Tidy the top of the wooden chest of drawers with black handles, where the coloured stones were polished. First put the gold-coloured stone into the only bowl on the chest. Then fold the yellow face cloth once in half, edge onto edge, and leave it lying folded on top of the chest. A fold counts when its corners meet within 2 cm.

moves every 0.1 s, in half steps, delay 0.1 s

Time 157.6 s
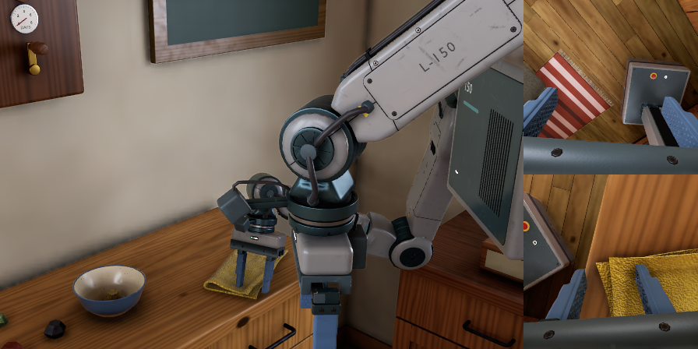C520 R501680547489596475408500538051e590663572 L519600389500600500495500600110e585487366

R552488479501500502500
R544474482502500506500
R533444491505500514500
R523418498505502521500
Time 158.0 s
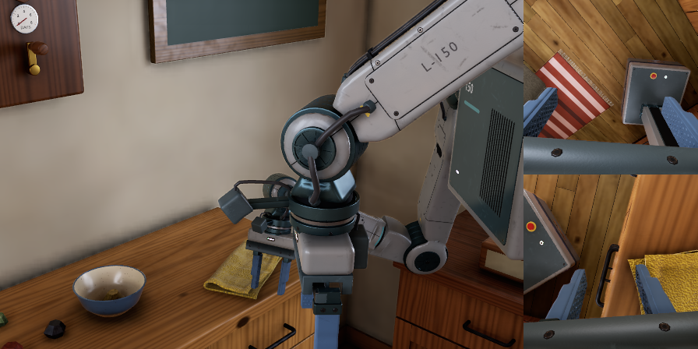C520 R508677544486596475408497539051e596664569 L519600389500600500495500600110e585487366

R516396508503506525500
R514388515501508524500
R510398517498508521500
R509416516496508518500
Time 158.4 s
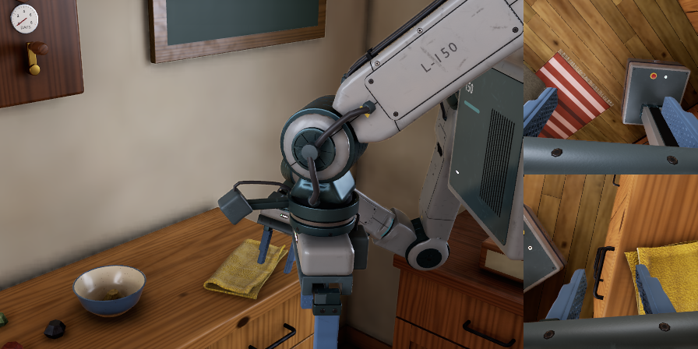C520 R511659545472593478411483542051e596662576 L519600389500600500495500600110e585487366

R506446511
hold
hold
hold
